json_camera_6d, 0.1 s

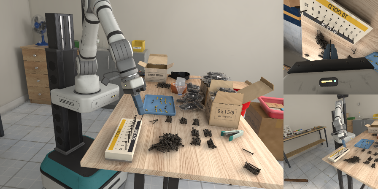R -2 60 753, 31 94 16, -38 -3 93, 2. Base. Camera 412, 4 -94 -33
{"arm": {"position": [-0.002, 0.060, 0.753], "rotation": [-0.873, 0.346, -0.344, -0.377, -0.031, 0.926], "gripper": 0.002}, "base": [0.000, 0.000, 0.000]}

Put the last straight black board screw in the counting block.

{"arm": {"position": [-0.024, 0.070, 0.711], "rotation": [-0.884, 0.425, -0.193, -0.252, -0.087, 0.964], "gripper": 0.000}, "base": [0.000, 0.000, 0.000]}
